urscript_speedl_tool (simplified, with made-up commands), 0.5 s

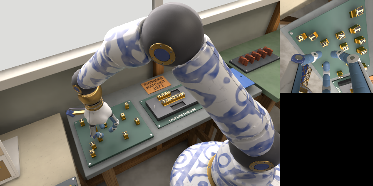R -171 610 441, 2 100 5, 46 -6 89, 26, tips 0 -21 146, 18 11 146, -19 11 146. Base. Camera 665, -4 69 72, 100 6 0

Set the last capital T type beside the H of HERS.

speedl(in_tool([0.037, -0.101, 0.008, 0.00, -0.05, 0.80]), a=5)
rq_move(208)
set_thumb([0.000, 0.000, 0.000])
set_index([0.000, 0.000, 0.000])
set_middle([0.000, 0.000, 0.000])
set_base([0.000, 0.000, 0.000])
